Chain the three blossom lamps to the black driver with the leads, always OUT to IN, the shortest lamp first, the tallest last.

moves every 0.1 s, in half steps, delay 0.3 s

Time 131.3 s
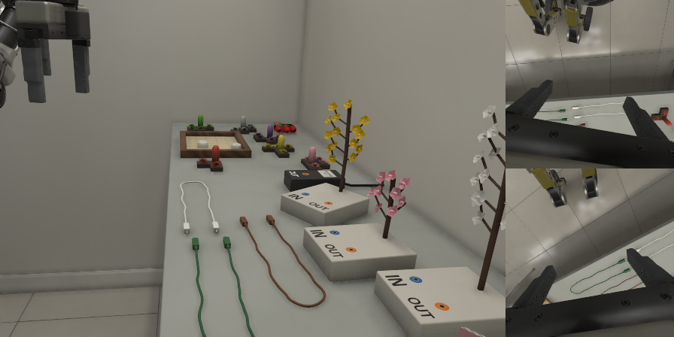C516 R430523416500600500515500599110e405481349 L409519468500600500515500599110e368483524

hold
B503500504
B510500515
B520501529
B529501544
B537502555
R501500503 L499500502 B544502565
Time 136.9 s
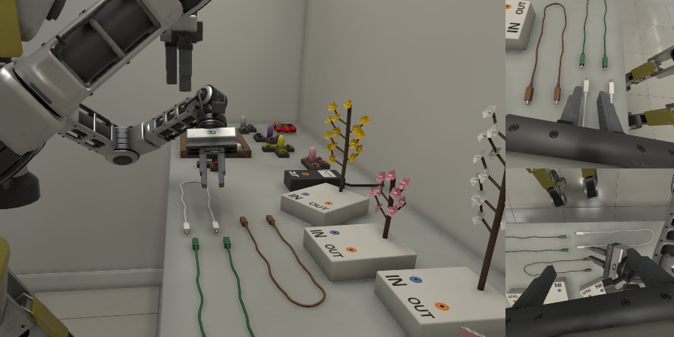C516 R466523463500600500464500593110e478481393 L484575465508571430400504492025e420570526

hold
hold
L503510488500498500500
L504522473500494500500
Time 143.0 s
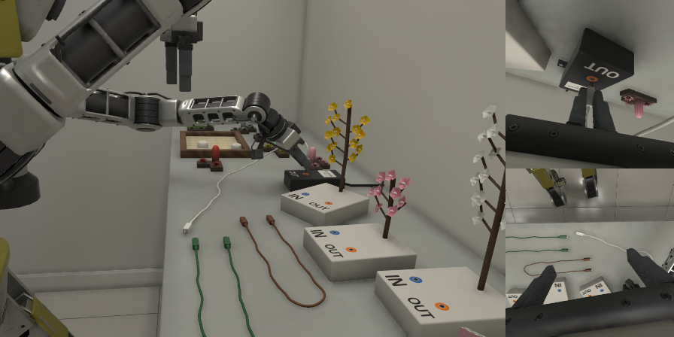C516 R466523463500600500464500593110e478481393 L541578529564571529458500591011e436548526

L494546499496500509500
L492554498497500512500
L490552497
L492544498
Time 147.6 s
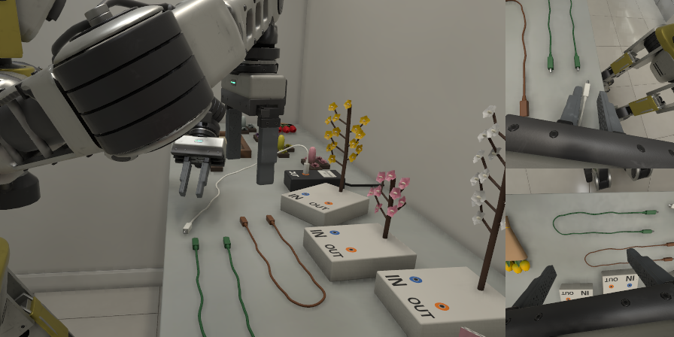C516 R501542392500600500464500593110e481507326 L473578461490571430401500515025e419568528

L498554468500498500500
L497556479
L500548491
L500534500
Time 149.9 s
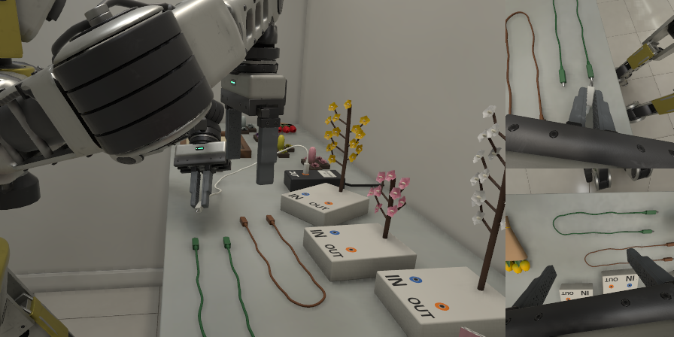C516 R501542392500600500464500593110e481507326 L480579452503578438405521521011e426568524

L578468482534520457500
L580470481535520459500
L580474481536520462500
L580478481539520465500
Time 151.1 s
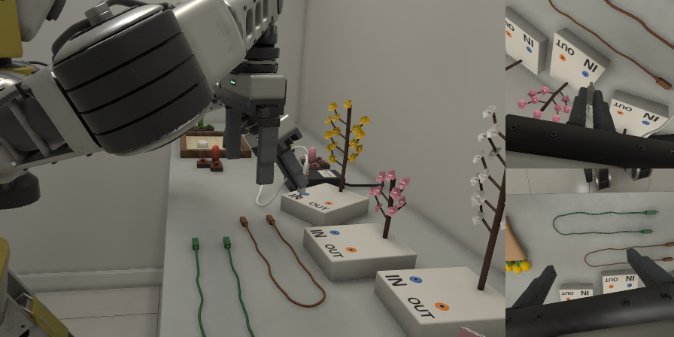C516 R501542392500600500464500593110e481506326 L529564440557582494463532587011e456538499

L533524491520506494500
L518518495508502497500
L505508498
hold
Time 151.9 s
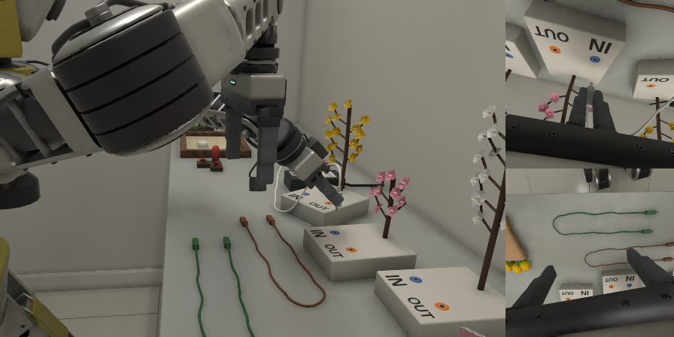C516 R501542392500600500464500593110e481506325 L543568437569570516477500597011e460534484

L501548498e497530496
L501548498e498530495
L501530498e499516497
L500514500e501506498
Le500502500
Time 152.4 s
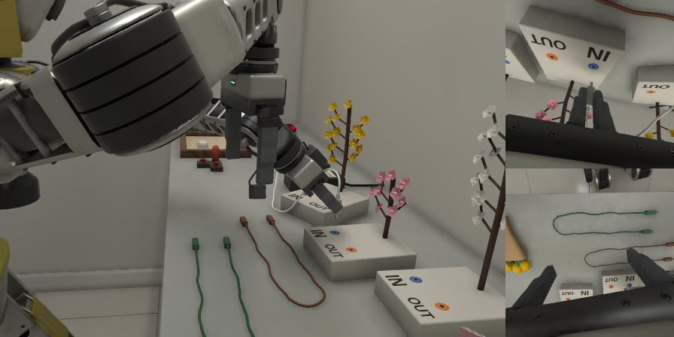C516 R501542392500600500464500593110e481506325 L543574437569571516477500597011e459537483

L498500499
hold
hold
L500504500
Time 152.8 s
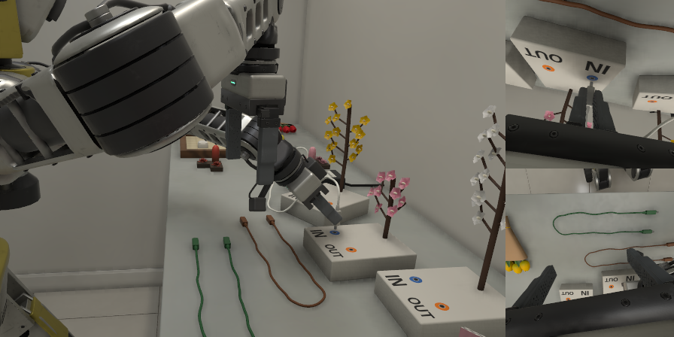C516 R501542392500600500464500593110e481507326 L544578437569571516477500597011e459539483

L500506500
L500512500
L500518500
L497526501500500504500
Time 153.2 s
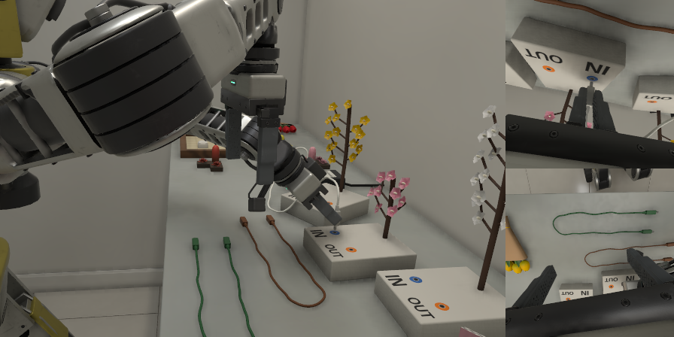C516 R501542392500600500464500593110e481507325 L543578437569571516477500597011e459539483

L493534501499500506500
L492544503497500510500
L489550504498500513500
L489544504
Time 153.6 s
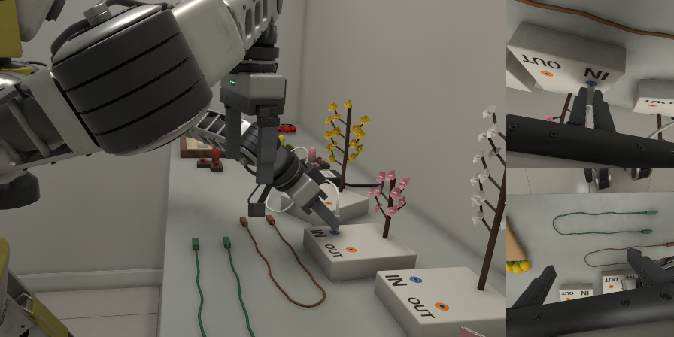C516 R501542392500600500464500593110e481506325 L543580437569570516477500597011e459540483

L489542504
L493528501499498511500
L496512500498498508500
L497504501500498504500
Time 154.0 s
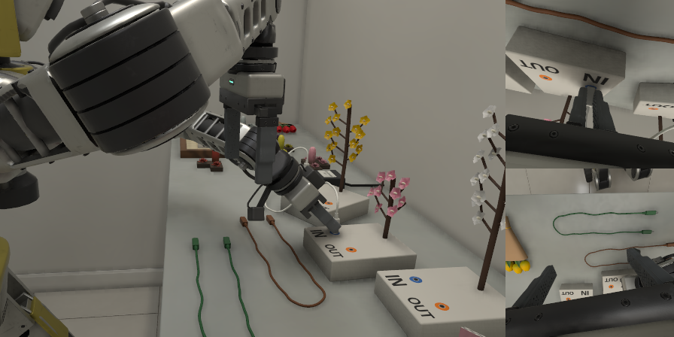C516 R500542392500600500464500593110e481506325 L543582437570570515478500598011e459541483

L498496499
hold
L498494499500500500500
hold
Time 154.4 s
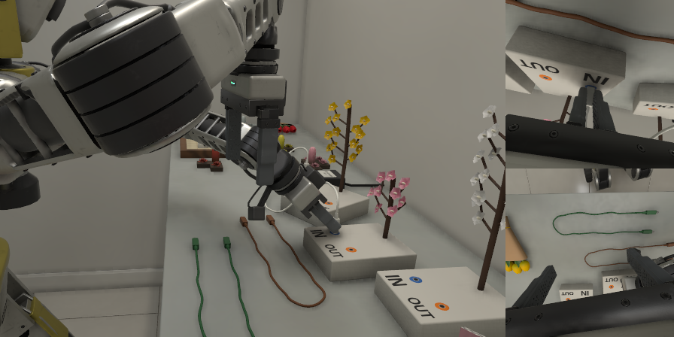C516 R501542392500600500464500593110e481507325 L544582437569570516477500597011e459541483

hold
L498498499
L498500499500500500514
hold
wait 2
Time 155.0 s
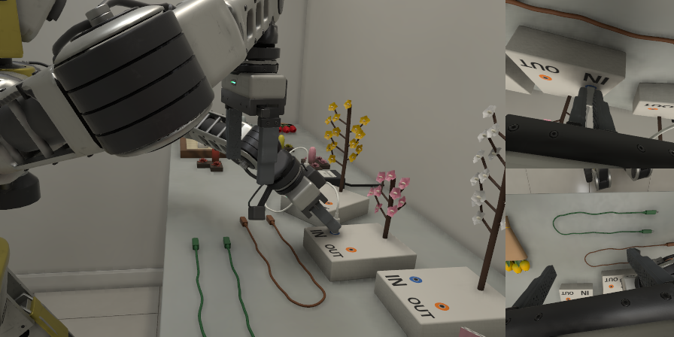C516 R501542392500600500464500593110e481506326 L544582437569571516477500597011e459541483

R500500500500500500460 L497498501
R500500500500500500460 L484482497
R501498503500502500460 L464462496e499492521
R506488520502508501460 L441446516
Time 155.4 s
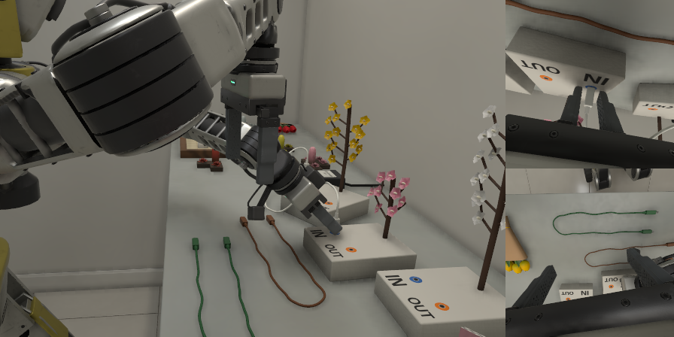C516 R501542392500600500464500593110e481506326 L543582436569571516477500597025e459541483

R510480543505516503469 L427442540500498500500
R515476565512532503500 L423442567500496500500
R518480578517548506500 L425448582
R518490582520556510500e518480542 L428452590501496503500e461484594
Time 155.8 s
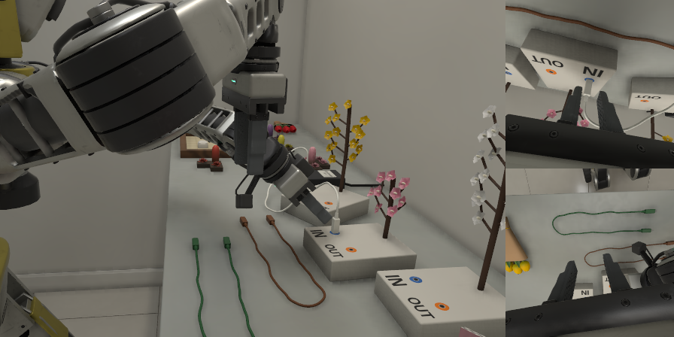C516 R501541393500600501466499594029e482506327 L536575437569571516477500597025e458539489

R519500585519556511500e518484542 L430456595501496503500e455488589
R520510583518556513500e518492542 L432458596502496501500
R520520583519554516500 L431460598500496500500
R521528581518554518500 L432460598500496500500
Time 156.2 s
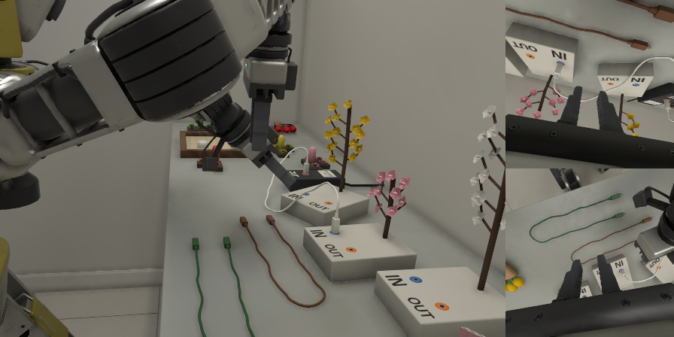C516 R505537409497599512497488599025e486501336 L520563453569571517475500597025e452534508

R519536580517554519500 L434460599499496502500
R518544578516552521500 L433464601501496503500
R517550575516552523500 L432466600502496501500
R516556572515550525500 L432466600500496500500
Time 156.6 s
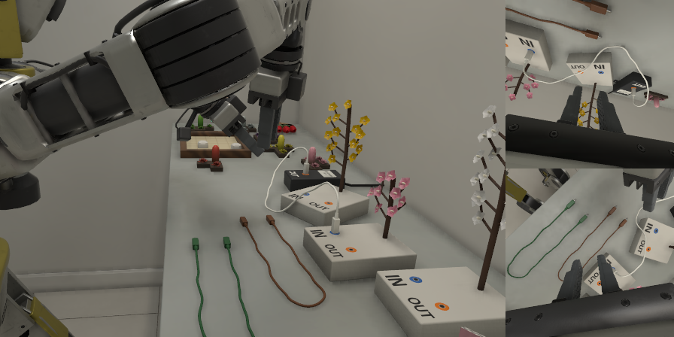C516 R509541427493596526538478590025e490501345 L505554473569570519473500596025e439531527

R516562568514548527500e517526533 L432466600500496500500
R514570562514548527500e517530530 L431468598499496502500
R513574560515548529500e516538528 L431472591499496502500
R511580554514544531500 L445478573500496500500
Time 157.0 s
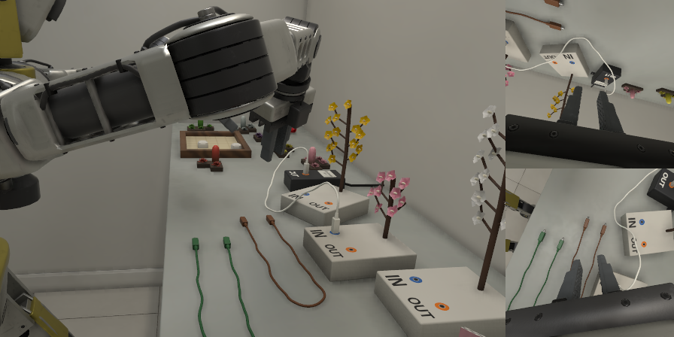C516 R513551443490591540572479566025e495506353 L491547494568570521471500596025e417529542

R512582548511540528500 L463486549
R510572534507526519500 L482494523
R506552520503512508500
R502526510
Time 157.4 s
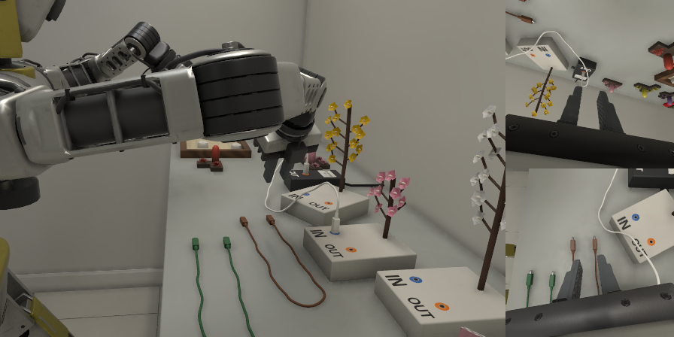C516 R515566456486584553593493536025e498514360 L477541513567571522468500595025e392527548

hold
hold
hold
hold
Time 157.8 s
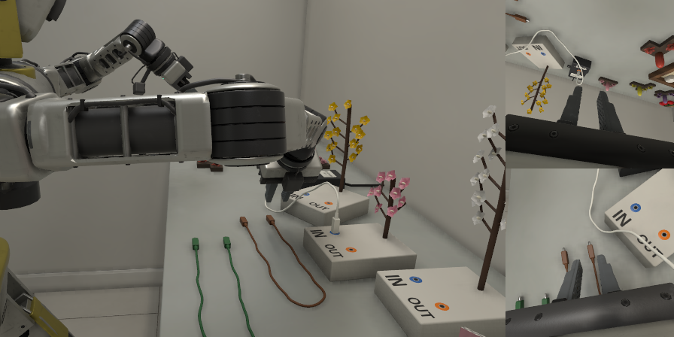C516 R517578461486581557597500524025e500521364 L475540516567571522468500595025e388527549

R498508513
R495520529
R492540536502498501500
R490556535
R493558523500498500500
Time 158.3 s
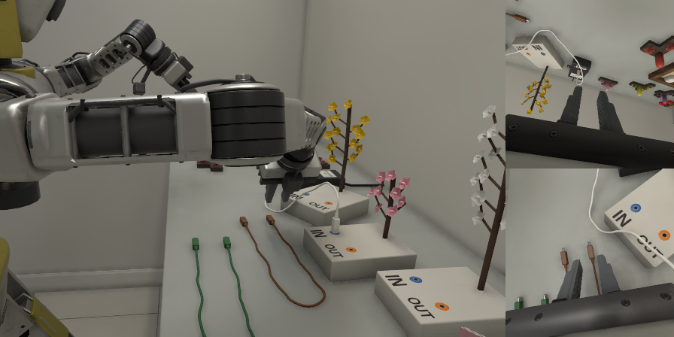C516 R517578462486581557597500524025e500521364 L475540516567571523468500595025e388527549

R497548510
R499532502
R500518500
R500508500
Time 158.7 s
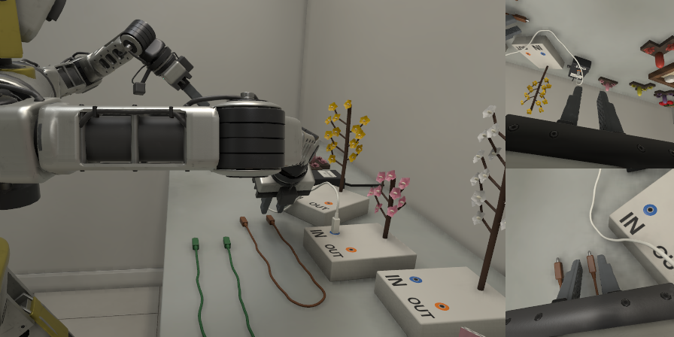C516 R515589469485581557597500525025e500527371 L475540516567571523468500595025e388527549

hold
R500502500500500500475
hold
hold
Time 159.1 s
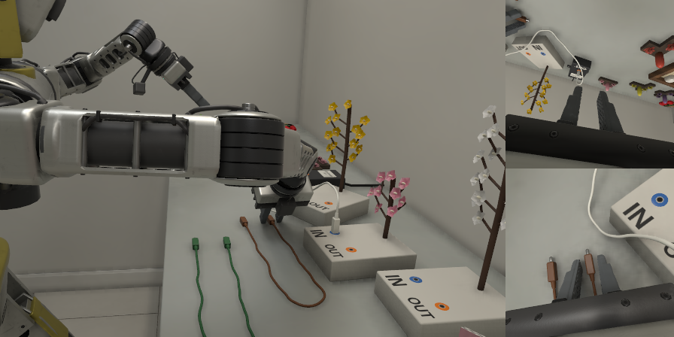C516 R515593469485581557597500525025e500529372 L475540516567571523468500595025e388527549

hold
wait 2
R500476500
R501448498e499464493
R499412493499496493500
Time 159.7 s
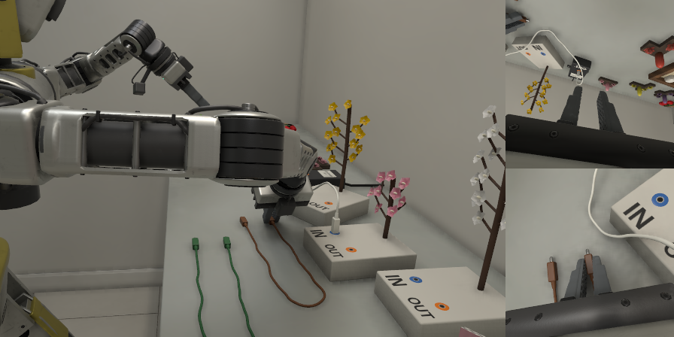C516 R515593469485581557597500525011e500530372 L475540516567571523468500595025e388527549

R497392483499492484500
R501384476500486473500
R505390471500482464500
R511398468496478458500
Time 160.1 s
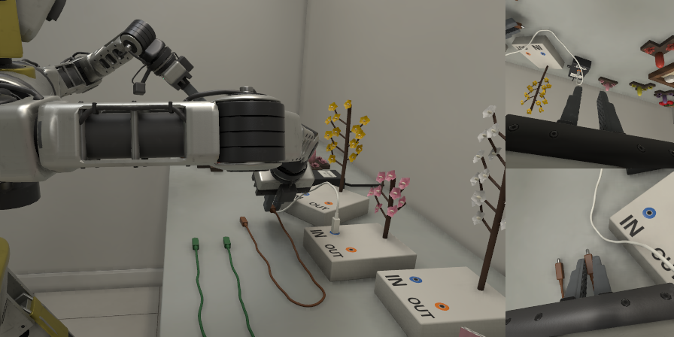C516 R515583468486581557596498526011e500523371 L475540516567571523468500595025e388527549

R518404462493476454500
R525412457491474454500e476444466
R530420452490474453500
R533430449486474451500
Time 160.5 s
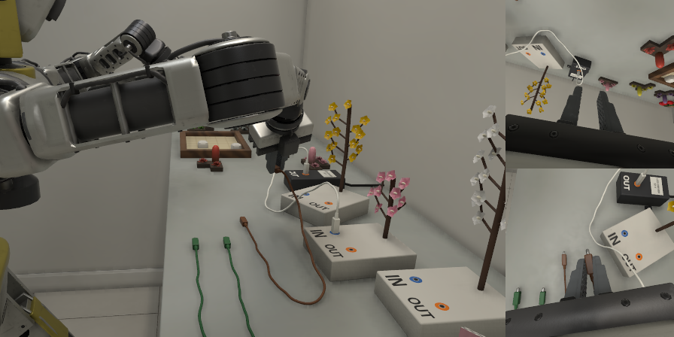C516 R516560463500584555589475538011e497508363 L475540516567571523468500595025e388527549

R537438447482474449500
R541450442480472450500
R543460439477472451500
R545472439474474452500
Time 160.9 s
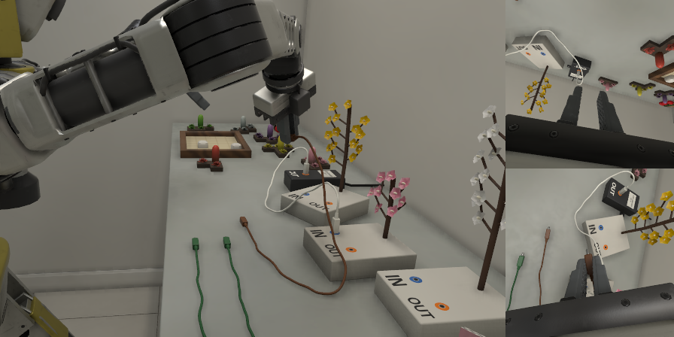C516 R522542453520584550566451556011e492498355 L475540516567571523468500595025e388527549

R546482442472474453500
R547494445467474453500e484492472
R545504444464476454500
R542514449464478456500
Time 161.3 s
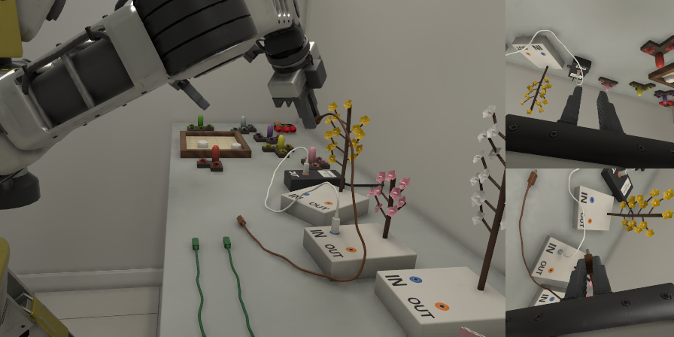C516 R531533440541581543533443575011e488495347 L475540516567571523468500595025e388527549

R540524455461478457500
R535534459457480459500
R528544465457482461500
R522562473462484468500
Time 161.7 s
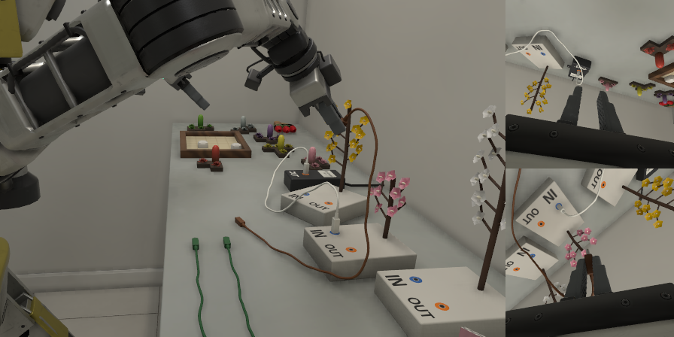C516 R541534428560573533500459591011e486495342 L475540516567571523468500595025e388527549

R516582481469488476500e514518511
R509602491483494485500
R503610499
R500592500
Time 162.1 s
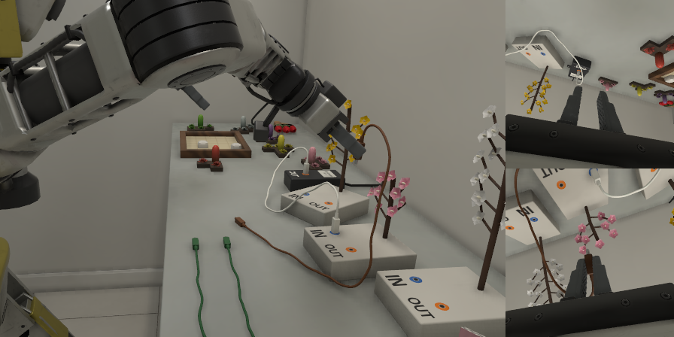C516 R547543421575562522479491597011e486498340 L475540516567571523468500595025e388527549

R500562500
R500530500
hold
hold
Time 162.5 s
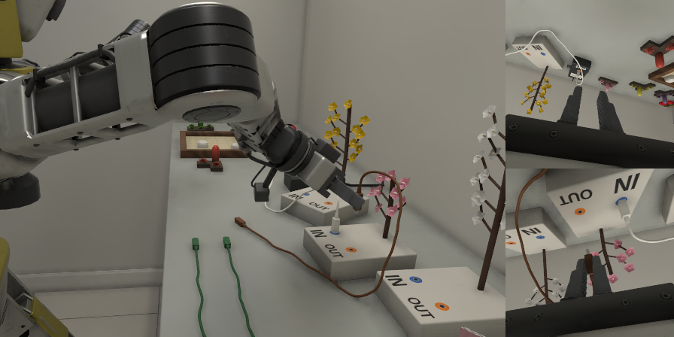C516 R548564420579559519477500597011e491505343 L475540516567571523468500595025e388527549

hold
hold
R498524499e506522501
R496546498e511540501
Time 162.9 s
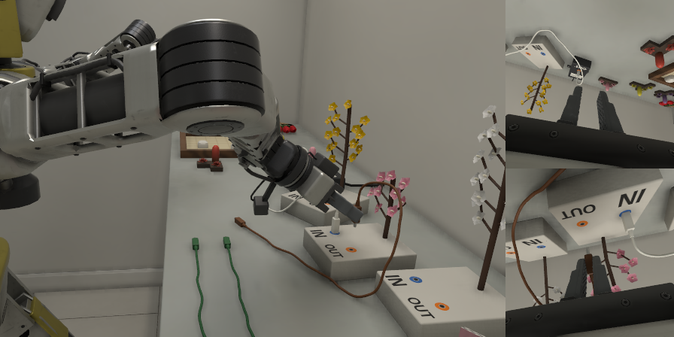C516 R548568420579559519477500597011e492507344 L475540516567571523468500595025e388527549

R498548499
R498530499
R497514501
hold
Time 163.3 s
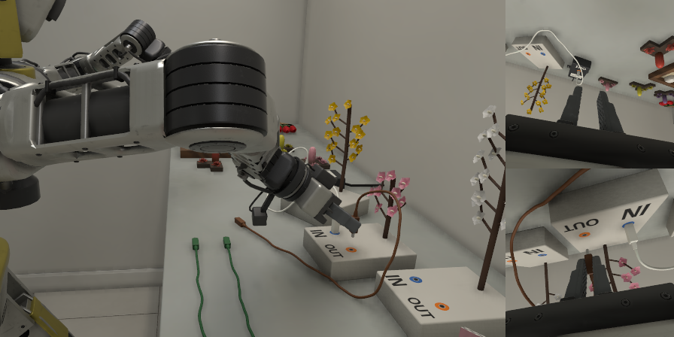C516 R548575419579559519477500597011e493512344 L475540516567571523468500595025e388527549

R500502500
hold
hold
hold
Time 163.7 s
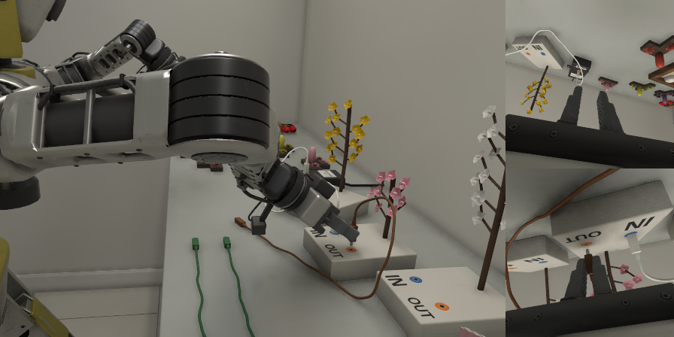C516 R547577420579559519477500597011e494514345 L475540516567571523468500595025e388527549

hold
R500504500
R500508500
R500514500
R500516500
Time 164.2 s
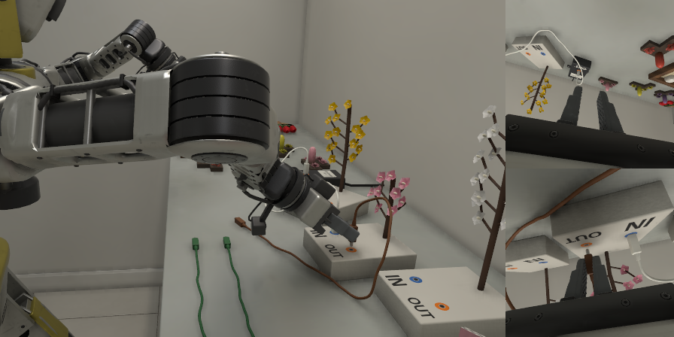C516 R547577420579559519477500597011e494514345 L475540516567571523468500595025e388527549

R498522499498500504500
R495530497497500507500
R493538497497500510500
R491542496497500512500
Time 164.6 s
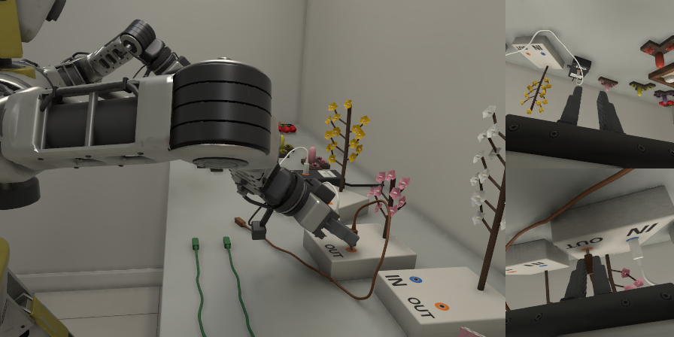C516 R548580420579558519477500597011e495516345 L475540516567571523468500595025e388527549

R491538496497500512500
R491532496
R495522497498500508500
R496510498500500504500
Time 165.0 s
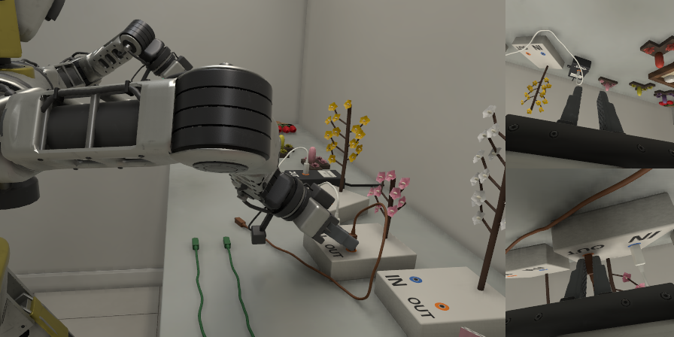C516 R548582420579559519477500597011e495517346 L474540516567570523468500595025e388527549

R498502499501500503500
R498496499500500500500
L500498500
hold
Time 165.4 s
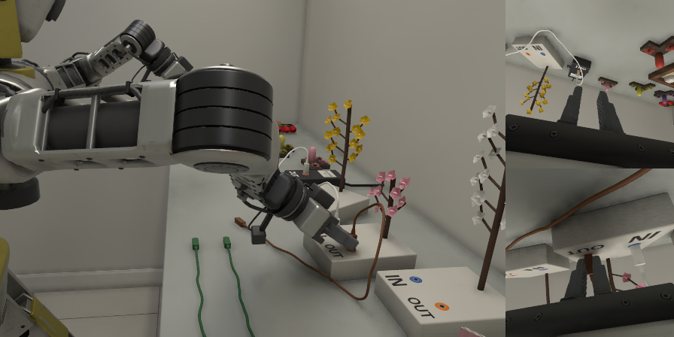C516 R548582420579559519477500597011e495517346 L475540516567571523468500595025e388527549

hold
hold
R498498499
R498500499500500500514
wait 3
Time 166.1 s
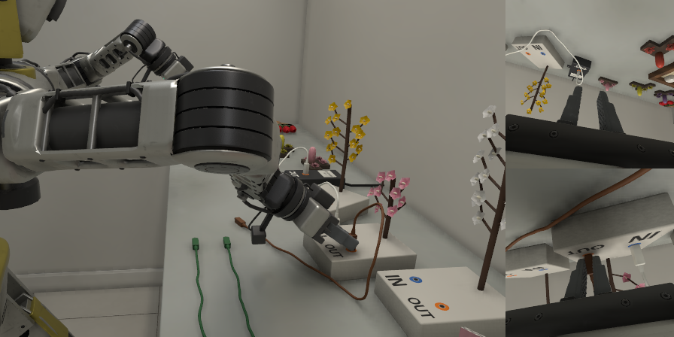C516 R548582420579559519477500597011e495517345 L475540516567571523468500595025e388527549

R498496499
R482484496
R461468492502500501500
R444444495508502506500
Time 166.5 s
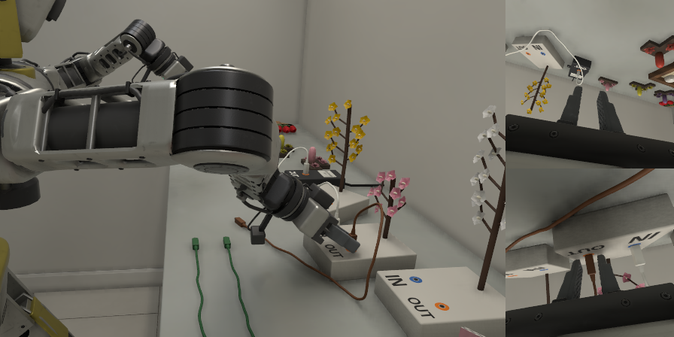C516 R547582419579559519477500597025e495517345 L475540516567571523468500595025e388527549

R437426503515504514500
R441426512527506526500e473462465
R450436520535508537500
R457446530541512544500
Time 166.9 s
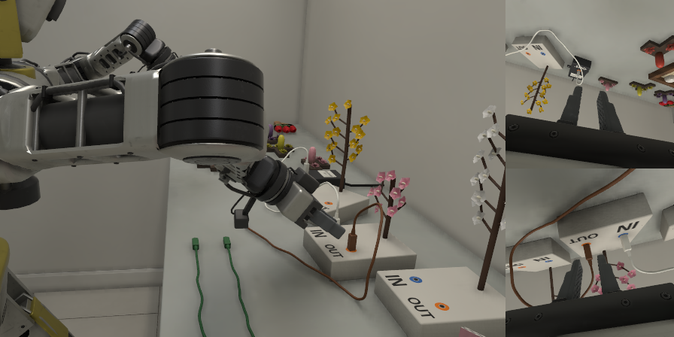C516 R538573418577560521478495597025e493514341 L475540516567571523468500595025e388527549

R458456535540514546500
R461464539537514547500
R462470542535516548500
R463480544531516551500
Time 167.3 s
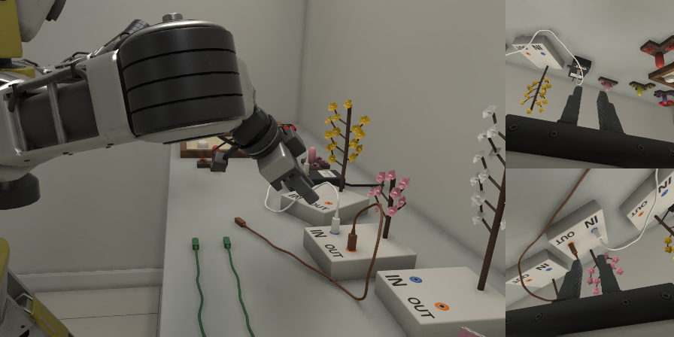C516 R528559423561572533490466593025e488508335 L475540516567571523468500595025e388527549

R464490547528516553500
R468498549525518554500
R469504550522520555500e517508528
R470512548520518556500e517510528
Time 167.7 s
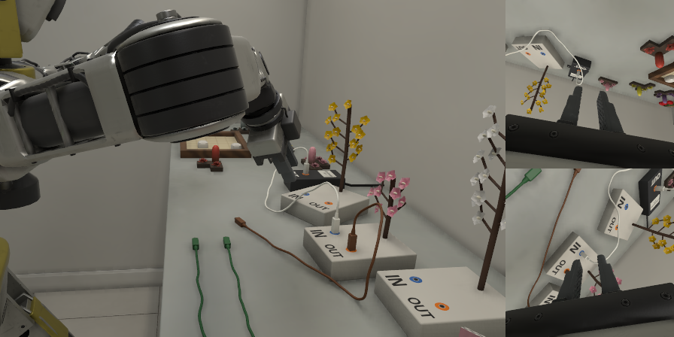C516 R520554432538580546517445582025e488507335 L475540516567571523468500595025e388527549

R471518546517518557500
R472528544512518557500
R472536544508518557500
R474542541505518558500
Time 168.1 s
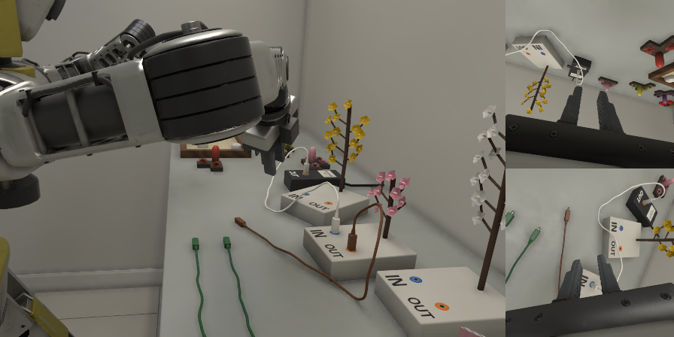C516 R513555443511583555550447569025e491509341 L475540516567571523468500595025e388527549

R475548537503516559500
R475558533499516557500
R475566528497514552500
R481560522497508534500
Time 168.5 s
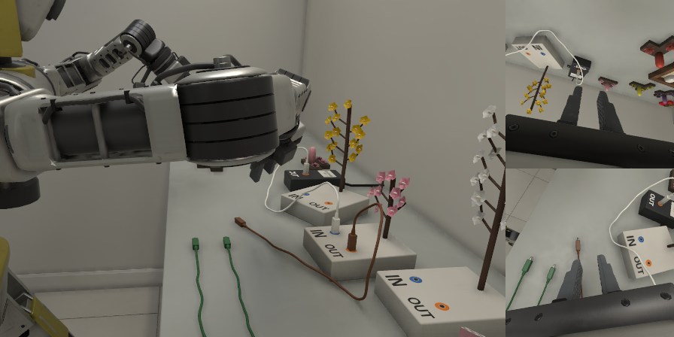C516 R507563452484578560577472557025e496516348 L475540516567571523468500595025e388527549

R487546514499504515500
R495526506
R497510501500500500500
hold
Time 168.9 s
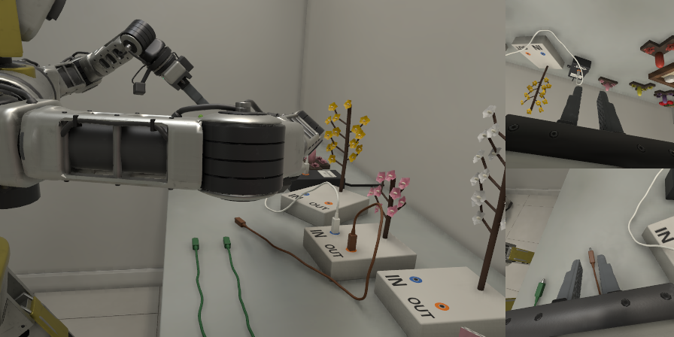C516 R503576457464571561586499551025e499527356 L475540516567571523468500595025e388527549

hold
R495508511
R486518524e505502522
R482540533e504510529
R483554532
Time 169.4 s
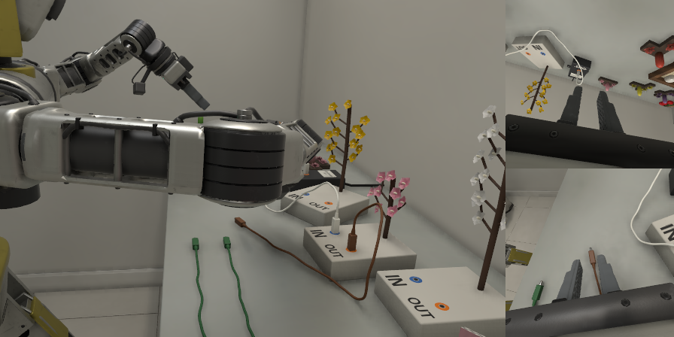C516 R502578458464571561586500551025e499529356 L475540516567571523468500595025e388527549

R489558519
R496550509
R499534502500502500500
R500518500
